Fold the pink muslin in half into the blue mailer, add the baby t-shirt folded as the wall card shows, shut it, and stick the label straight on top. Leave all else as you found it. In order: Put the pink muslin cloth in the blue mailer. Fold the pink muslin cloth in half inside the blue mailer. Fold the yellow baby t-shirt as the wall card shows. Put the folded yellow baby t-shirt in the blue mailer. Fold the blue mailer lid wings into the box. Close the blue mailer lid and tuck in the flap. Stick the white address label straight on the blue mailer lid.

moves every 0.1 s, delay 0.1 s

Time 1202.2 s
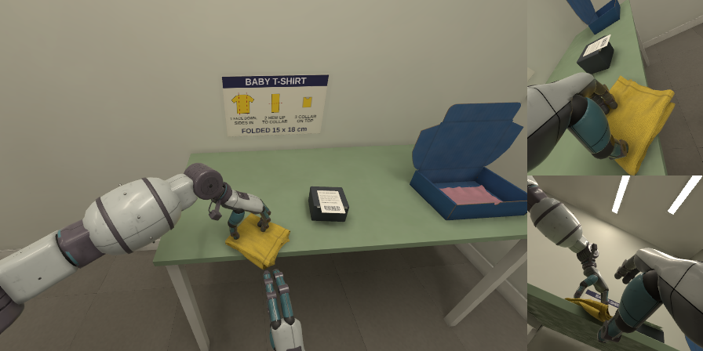C534 R506648331473503596499400503105t521495653i530621655m505620654e615645219 L490641379500600501409500459070t521487653i530397654m506397654e384592292 E495535

L501501494499519500500t500500501
L500501494499520500500m500499500
L501502494499520501500
L501502494499519501500i500500501
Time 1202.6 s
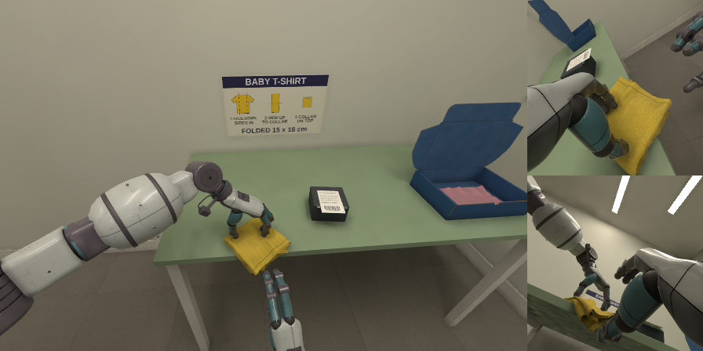C534 R506648331473503596499400503105t521495653i530621655m505620654e615645219 L490641376500600500401500486070t522487654i530397654m506397654e387592295 E495535

L501502494499519500500
L500502494499519500500m501500501
L500501494499519500500
L501501494499519501500t500497499i500503499m500501500
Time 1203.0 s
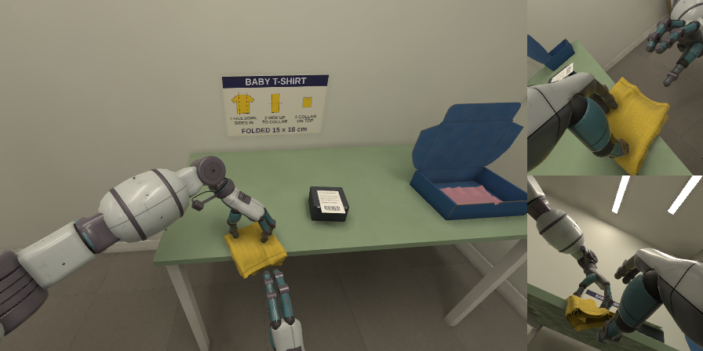C534 R506648331473503596499400503105t521495653i530621655m505620654e615645219 L490641374500600500401500516070t522487654i530397655m506397655e392592299 E495535

L501502495500517501500t500493499i500505499m499503499
L501502496500514501500t500491499i500506499m499504499
L500502496499511500500t500494500m500504500
L500501497499508500500t500497500i500503500
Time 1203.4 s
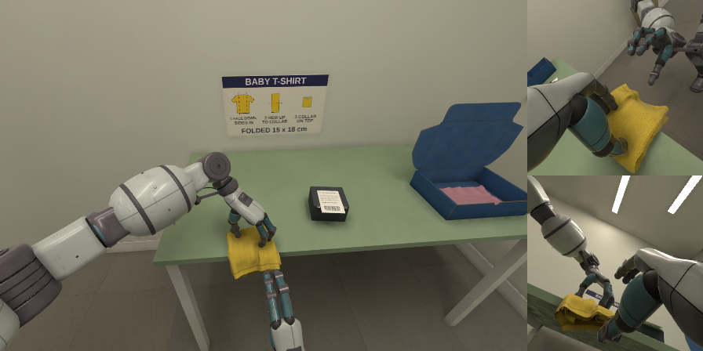C534 R506648331473503596499400503105t521495653i530621655m505620654e615645219 L490641372500600500407500537059t522480653i530402654m506401654e396591301 E495535

Lm500502500
L500501500500501501500i500502500m500502500
hold
Lt499500500
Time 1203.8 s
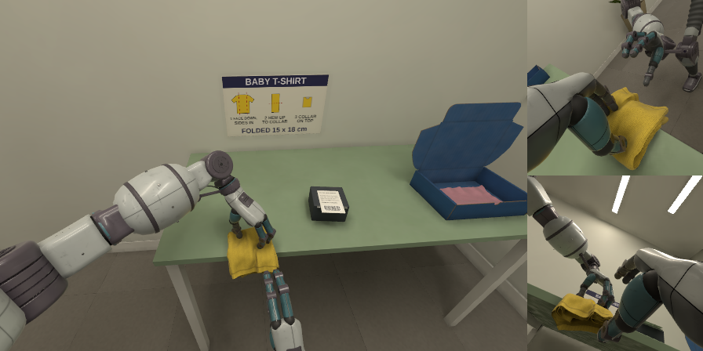C534 R506648331473503596499400503105t521495653i530621655m505620654e615645219 L490641371500600500409500542056t522479653i530404654m506403654e396591302 E495535

hold
Lt500501500
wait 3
R497501502t500496500i500504500m500504500
R493503504500501500500t500493499m500508500
R489504507t500492498i500507498m500509500
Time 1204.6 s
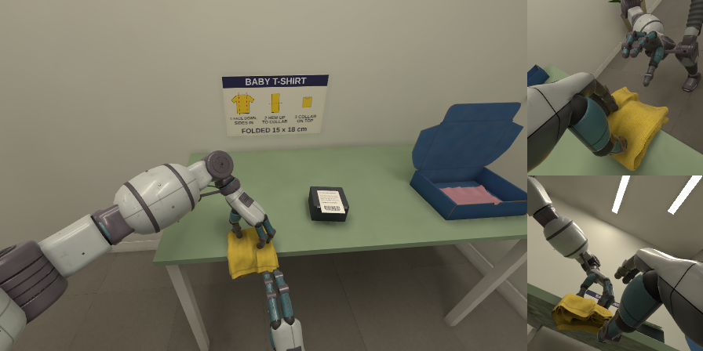C534 R505648332473503596499400503111t521492653i530624655m505623654e614646220 L490641371500600500409500542056t522480653i530404654m506404654e396591302 E495535

R487505508500501500500
R486505511500502500500i500504499
R486505513
R487504514t501500500
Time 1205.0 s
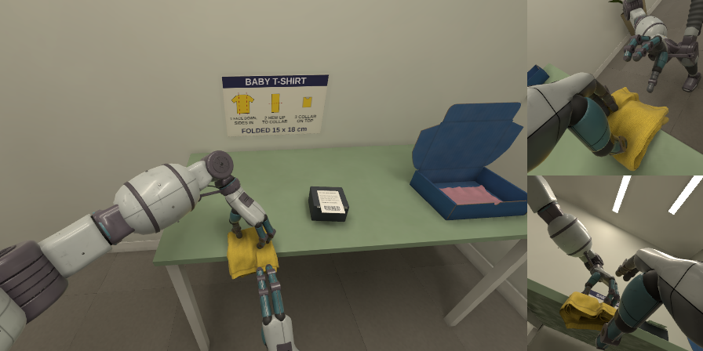C534 R500650336476503597500400503119t521486652i530630653m505630654e607650223 L490641371500600500409500542056t522480653i530404654m506404654e397591302 E495535

R488504515499501499500
R490503516
R492502517500501500500
R493502519
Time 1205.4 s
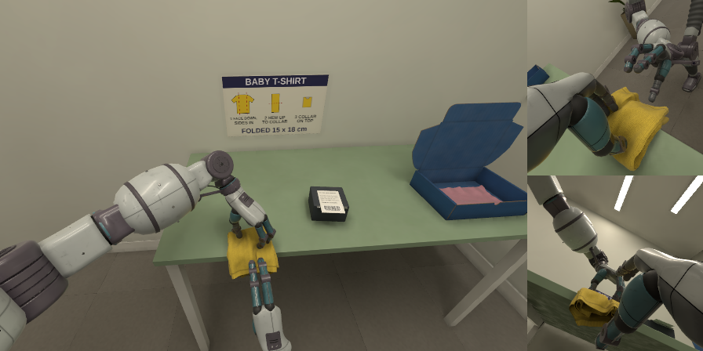C534 R495651342477504597499400503119t522486652i530630654m505630654e601652227 L490641371500600500409500542056t522480653i530404654m506404654e397591302 E495535

R493502520
R494502521
R494501521
R494500521
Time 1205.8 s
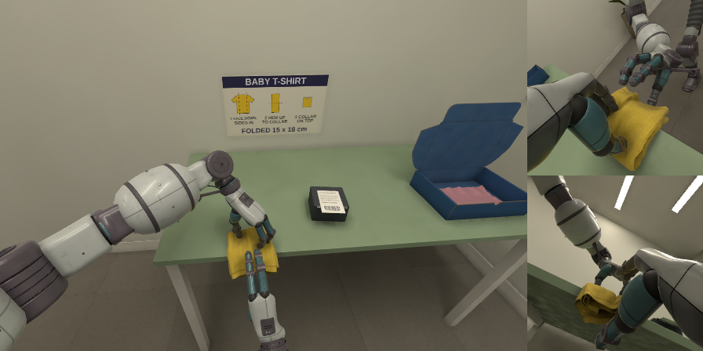C534 R493652351477503597499400503119t522486652i530630654m505630654e596653233 L490641371500600500409500542056t522480653i530404654m506404654e397591302 E495535

R495499521e489502512
R497499518
R498498513
R499495507
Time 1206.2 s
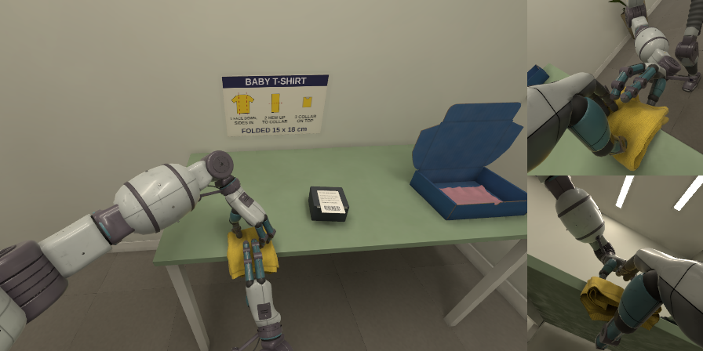C534 R491652358477503597499400503119t522486652i530630654m505630654e593653238 L490641371500600500409500542056t522480653i530404654m506404654e397591302 E495535

R499493502
R500495500
hold
hold
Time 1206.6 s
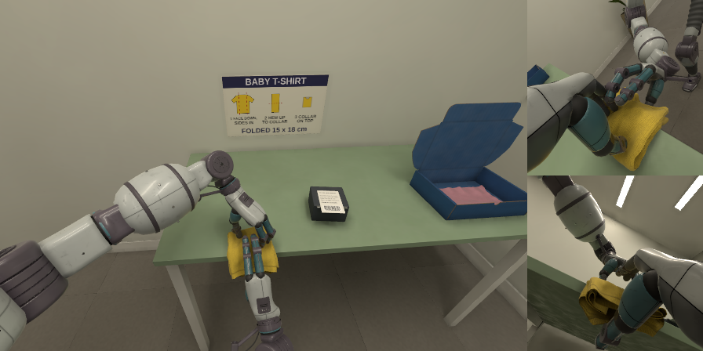C534 R490649360477503597499400503119t522486652i530630654m505630654e593653238 L490641371500600500409500542056t522480653i530404654m506404654e397591302 E495535

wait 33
Rt500502501m500499500
R500500499t500510502i500496501m500496500
Rt500513501i500493501m500492500
R501500497t500514500i500491500m500490500
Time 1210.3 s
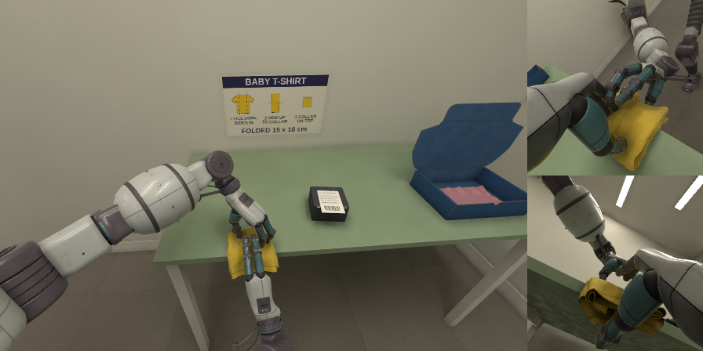C534 R490650359477503597499400503119t521489653i530629654m505629654e593653238 L490641371500600500409500542056t522480653i530404654m506404654e397591302 E495535

R501499496t500510500i500491500m500489500
R501499495500499500500t500510500i500490500m500489500
R501499495t500510500i500490500m500489500
R502500495t500511500i500489500m500490500
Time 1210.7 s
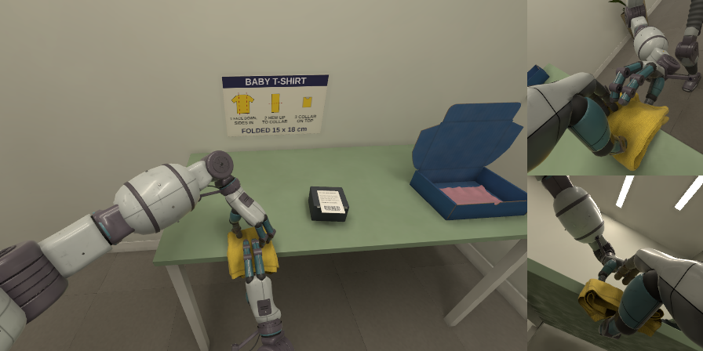C534 R491649358477503597499400503087t522507653i530614655m505614654e595653237 L490641371500600500409500542056t522480653i530404654m506404654e397591302 E495535

R502500495t500505500i500489500m500490500
R503499495t500503500i500495500m500495500
R503499495t500503500i500495500m500495500
R503499496t500501500i500498500m500499500
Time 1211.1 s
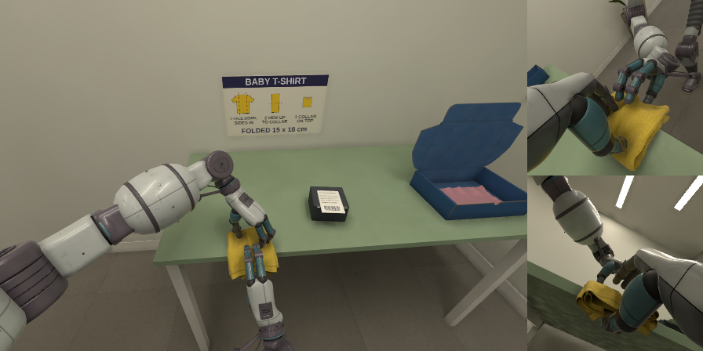C534 R492649355476503597499400503069t522514653i530603655m506603654e596653235 L490641371500600500409500542056t522480653i530404654m506404654e397591302 E495535

R502499496t500511500i500492500m500496500
R503498496t500501500i500498500m500498500
R503498496t500507500i500495500m500496500
R503498496t500496500i500502500m500499500
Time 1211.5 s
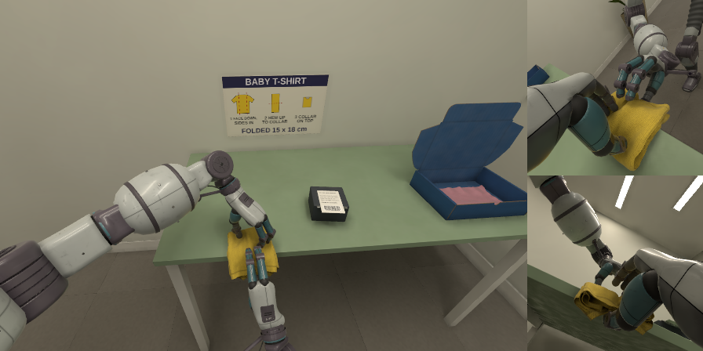C534 R493648354476503597499400503058t522521653i530598655m506600654e597652234 L490641371500600500409500542056t522480653i530404654m506404654e397591302 E495535

R503497497
R503496498
R502495499
R502496500
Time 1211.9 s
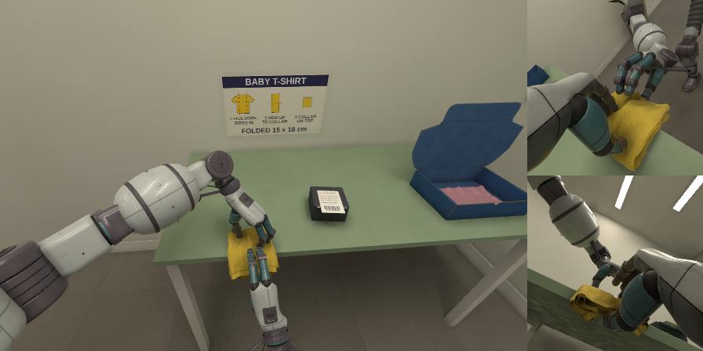C534 R494647352476503597499400503062t522517653i530599655m506599654e599652233 L490641371500600500409500542056t522480653i530404654m506404654e397591302 E495535

R501496500
R501496500
hold
hold
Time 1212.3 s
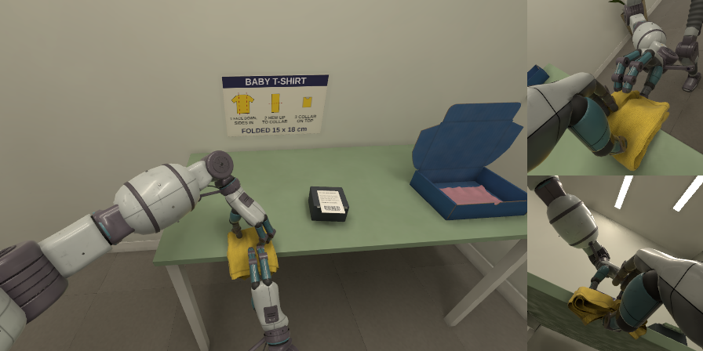C534 R495645352476503597499400503062t522517653i530599655m506599654e600652233 L490641371500600500409500542056t522480653i530404654m506404654e397591302 E495535

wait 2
R500499500
Rt500504500i500497500m500497500
R500499501t500505500i500495500m500495500
R500499501t500505500i500495500m500495500
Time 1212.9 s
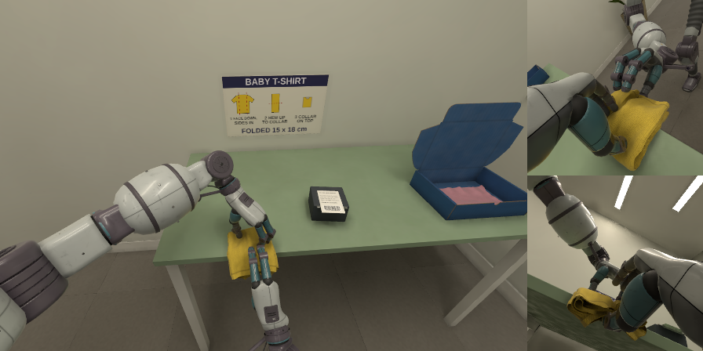C534 R495645352476503597499400503061t522518653i530599655m506598654e600652233 L490641371500600500409500542056t522480653i530404654m506404654e397591302 E495535

R500498501t500504500i500495500m500495500
R500498500t499504500i500495500m500495500
Rt499504500i500495500m500495500
R500499500t500504500i500495500m500495500
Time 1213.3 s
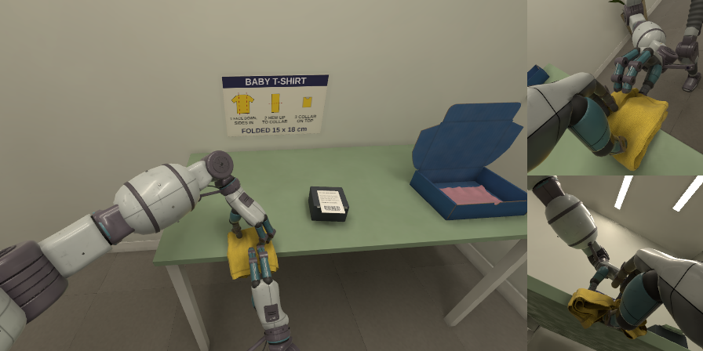C534 R495644352476503597499400503047t521524653i530591655m506591654e600652233 L490641371500600500409500542056t522480653i530405654m506404654e397591302 E495535

R500499501t500504500i500495500m500495500
Rt500504500i500495500m500495500
R500500501t500505500i500495500m500495500
R500500501t500505500i500495500m500495500
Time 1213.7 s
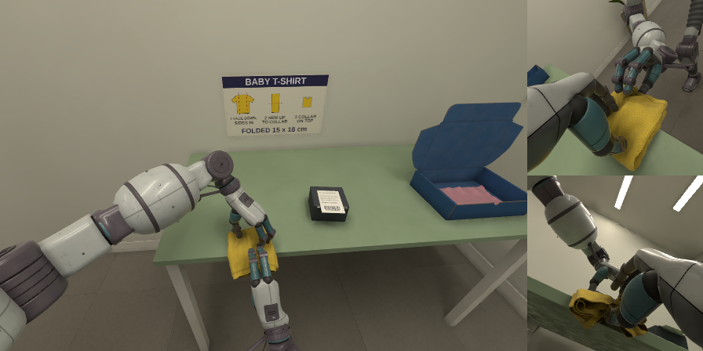C534 R495644352476503597499400503036t521528653i530585655m506585654e600651233 L490641371500600500409500542056t522480653i530405654m506404654e397591302 E495535

Rt500505500i500495500m500495500
R500500501t500505500i500495500m500495500
R500500502t500505500i500495500m500495500
Rt500505500i500495500m500495500
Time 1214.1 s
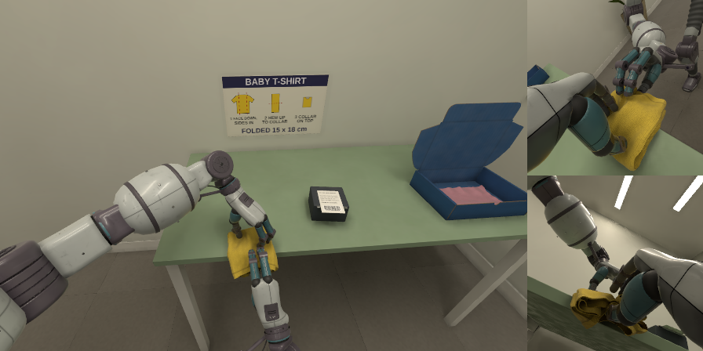C534 R495644353476503597499400503024t522534654i530579655m506578654e600651233 L490641371500600500409500542056t522480653i530405654m506404654e397591302 E495535

R500500502t500505500i500495500m500495500
R500500501499500500500t500506500i500494500m500495500
Rt500506500i500494500m500495500
Rt500506500i500494500m500495500
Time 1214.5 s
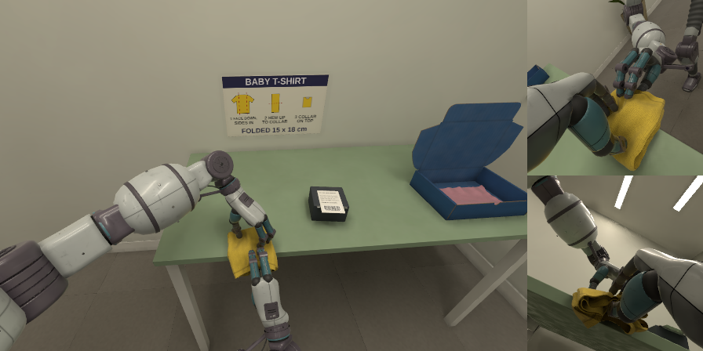C534 R495644353476504597499400504012t522540654i530572655m506572655e600652233 L490641371500600500409500542056t522480653i530405654m506404654e397591302 E495535

Rt499506500i500494500m500495500
Rt499506500i500494500m500495500
Rt500507499i500493499m500494499
Rt500509499i500493499m500494500
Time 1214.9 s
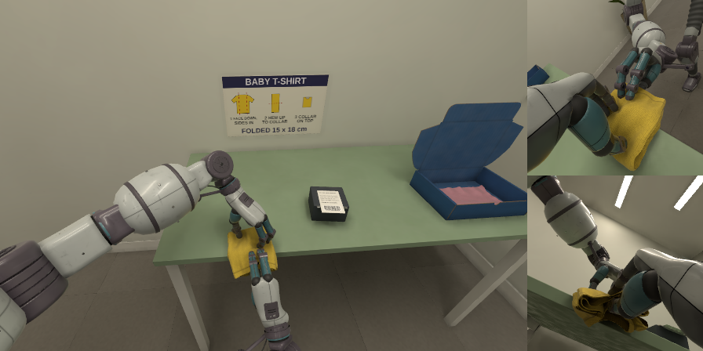C534 R495644353476504597499400504003t521544655i530567656m506567655e600652233 L490641371500600500409500542056t522480653i530405654m506404654e397591302 E495535

Rt500506498i500495498m500498499
Rt501518495i499488496m501494497
Rt503531489i499481492m501489494
Rt504539484i498477490m501487494
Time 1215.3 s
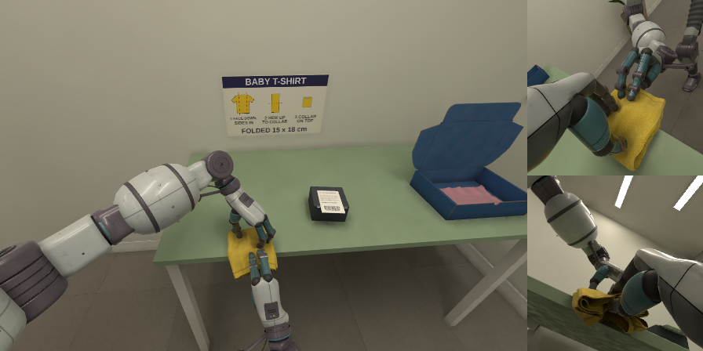C534 R495644353476504597499400504000t521544655i530563655m506565655e600652233 L490641371500600500409500542056t522480653i530405654m506404654e397591302 E495535

hold
Ri495480490
Ri496480490
Ri497479490
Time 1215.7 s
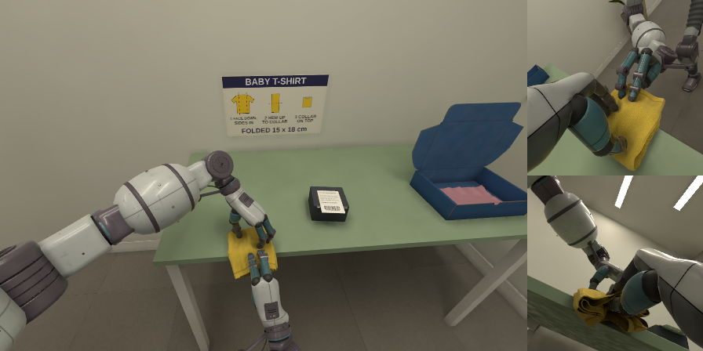C534 R495644353476504597499400504000t519546654i531562655m505564655e600652233 L490641371500600500409500542056t522480653i530405654m506404654e397591302 E495535

hold
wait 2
L500496501500499500500
L499489502500498500500
L498482503500497500500
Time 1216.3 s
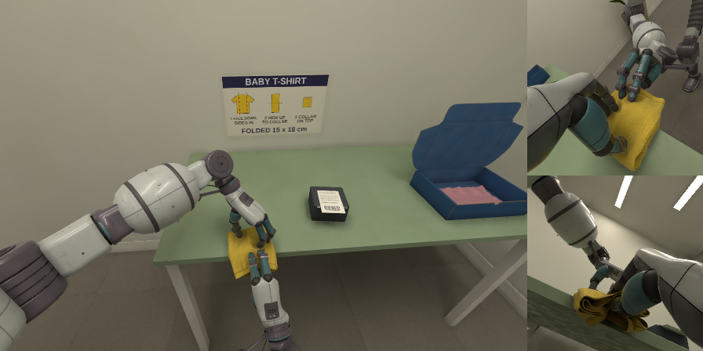C534 R495644353476504597499400504000t519547654i531563655m505565655e600651233 L490639371500600500409500540056t522480653i530405654m506404654e396590302 E495535

L497477503500497500500
R500499501498500499500 L494475503500495499500
R500496501495500499500 L490475504500492498500t500503500i500495500m500496500e486490496
R500491501492499498500e500501486 L483477504499490497500t500507500i500492500m500493500e480491492
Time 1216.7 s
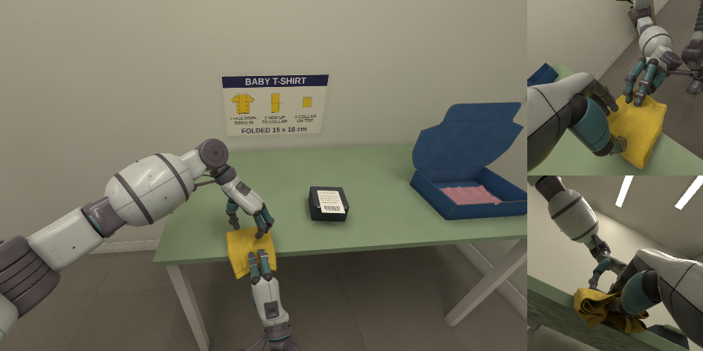C534 R495643354477507597498400507000t519547654i531563655m505565655e600652232 L488629373501600500406501533057t522481653i530404654m506403654e392587301 E495535

R500486501490499498500e500502483 L476478503499489496500
R500483502490499497500e498503484 L470481502499489495500
R500479503490499497500 L468482503499489495500
R501478504490499497500 L467485502498489495500
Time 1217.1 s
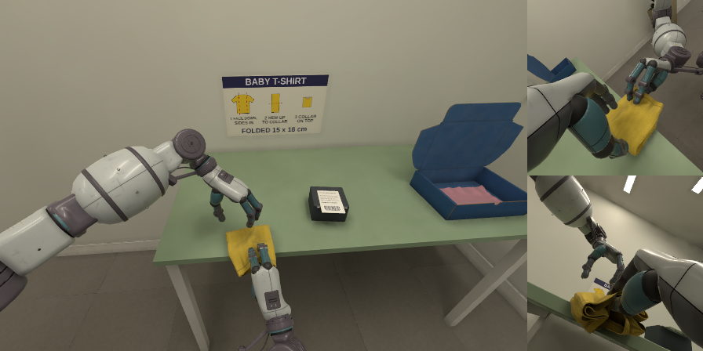C534 R495637355476522594494402521000t519547654i531563655m505565655e599653225 L477621374508600499402508518069t522487653i530397654m506397654e382584295 E495535

R502478504490499498500 L469486501499489495500
R501479505490498498500 L473487500499490495500
R501480505490498497500 L478489499500491496500
R502480506490497496500e507497514 L482491499500492497500
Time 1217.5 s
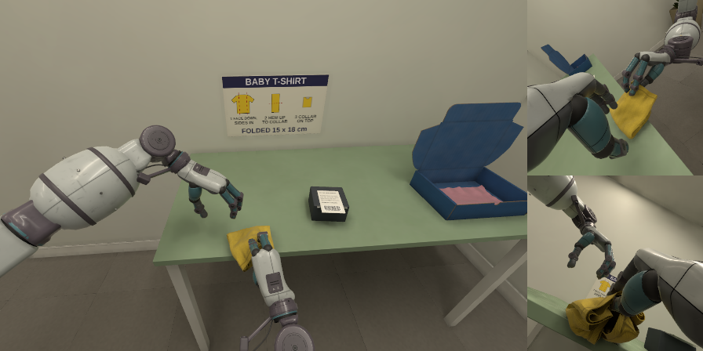C534 R495630357475535590490406534000t519547654i531563655m505565655e595654221 L467615374514599499401514505069t522487653i530397654m506397654e374584289 E495535

R503481507489496496500 L483492499500493497500
R503482508488496496500 L484492499500493496500e484496485
R503483509488496496500 L485493498500493496500
R503482509488496496500 L484493499501493497500
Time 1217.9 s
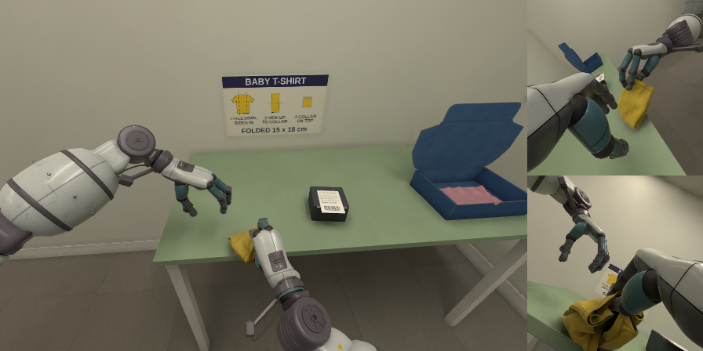C534 R496622360473552581482414549000t519547654i531563655m505565655e606648237 L459611373519598502402519493069t522487653i530397654m506397654e366583280 E495535

R503482509488495495500 L486494498501493497500
R504482510488495495500 L486494499501493496500
R505483511488496496500 L487494498500493496500
R504483511488496496500 L487495498500494497500
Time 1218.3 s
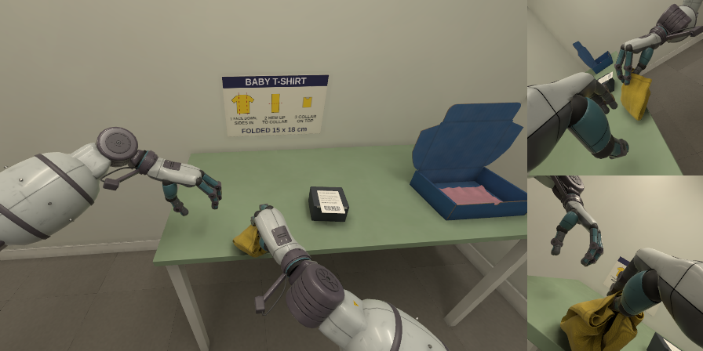C534 R498615363472566570473425561000t519547654i531563655m505565655e617637257 L453609372524597505404524483069t522487653i530397654m506397654e361583274 E495535

R504483512488496496500 L487494499501494497500
R504484512488496496500 L487495499501493496500
R504484512488495496500 L488495498500493496500
R504484512489495495500 L488495498500493497500
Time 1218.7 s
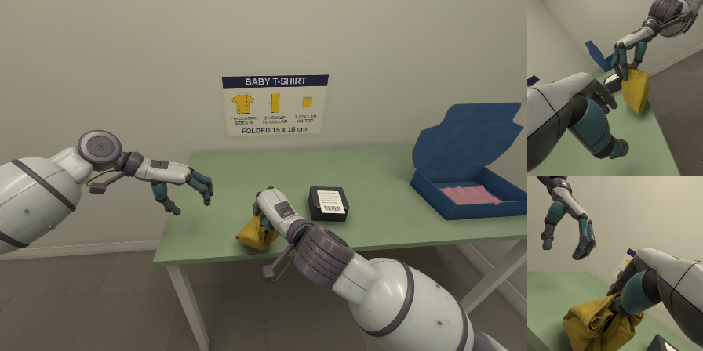C534 R499609368473578556465438570000t519547654i531563655m505565655e622624274 L448606372528596508408529474069t522487653i530397654m506397654e357583268 E495535

R505485513490494494500e512464535 L488495498501493497500
R504486512490493494500e511464532 L488496498502493497500
R504486513491493494500e509465529 L489495498501494497500
R504486514491493495500 L489496497501494497500
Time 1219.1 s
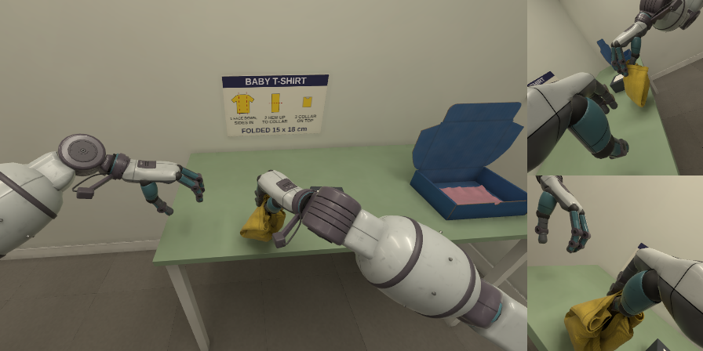C534 R501603372476587543454451574000t519547654i531563655m505565655e626610287 L443604371531594512412533466069t522487653i530397654m506397654e352582261 E495535

R505487514491493494500 L489497496501493497500
R505487514491492494500 L489496496502493497500e488493482
R504487515491492494500 L490495496502494498500
R505487516491493494500 L490496496501494498500
